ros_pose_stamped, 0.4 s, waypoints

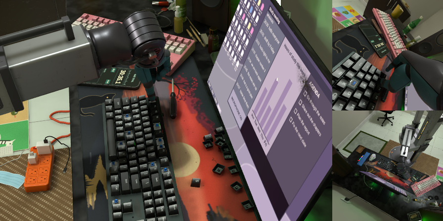R 320 585 48, 11 3 -99, -64 76 -5, 8, tips 15 29 122, 15 69 123, 6 35 81, -9 30 75, -18 31 67. Camera 901 -121 739, -47 61 -63, 81 58 -4
pose: {position: {x: 0.3201, y: 0.5850, z: 0.0485}, orientation: {x: -0.344, y: 0.937, z: -0.004, w: 0.058}}
gripper: {position: 0.0081}
thumb: {thumb_x: 0.0149, thumb_y: 0.0288, thumb_z: 0.1220}
index: {index_x: 0.0152, index_y: 0.0686, index_z: 0.1230}
middle: {middle_x: 0.0063, middle_y: 0.0353, middle_z: 0.0814}
ring: {ring_x: -0.0086, ring_y: 0.0305, ring_z: 0.0754}
little: {little_x: -0.0177, little_y: 0.0306, little_z: 0.0669}

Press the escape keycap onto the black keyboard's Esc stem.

pose: {position: {x: 0.3090, y: 0.5994, z: 0.0525}, orientation: {x: -0.349, y: 0.935, z: -0.004, w: 0.059}}
gripper: {position: 0.0084}
thumb: {thumb_x: 0.0150, thumb_y: 0.0286, thumb_z: 0.1220}
index: {index_x: 0.0152, index_y: 0.0666, index_z: 0.1230}
middle: {middle_x: 0.0063, middle_y: 0.0366, middle_z: 0.0865}
ring: {ring_x: -0.0086, ring_y: 0.0313, ring_z: 0.0776}
little: {little_x: -0.0178, little_y: 0.0317, little_z: 0.0698}
